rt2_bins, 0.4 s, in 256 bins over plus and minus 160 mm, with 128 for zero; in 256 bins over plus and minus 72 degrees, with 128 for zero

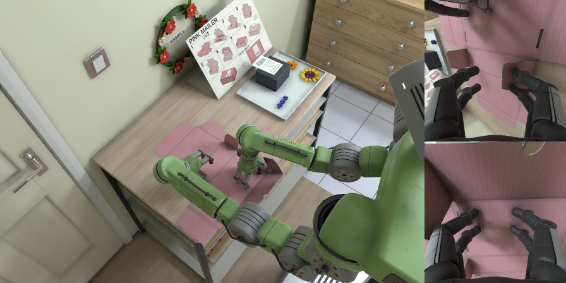R 481 -35 18, 0 1 -100, 1 100 1, 57, tips 19 -36 146, 18 37 147, -18 36 147, -18 -37 147. L 625 68 73, 6 -59 -81, 3 81 -59, 56, tips 18 36 146, 18 -36 147, -18 -35 147, -18 36 147. Base. Camera 71 532 1265, 41 -40 -82, -77 -63 -8

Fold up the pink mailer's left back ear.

0 128 128 128 128 128 128 143 128 128 128 128 127 127 128 128 128 128 128 128 128 108 105 134 127 129 147 128 127 128 128 128 128 128 128 128 128 128 128 128 128 128
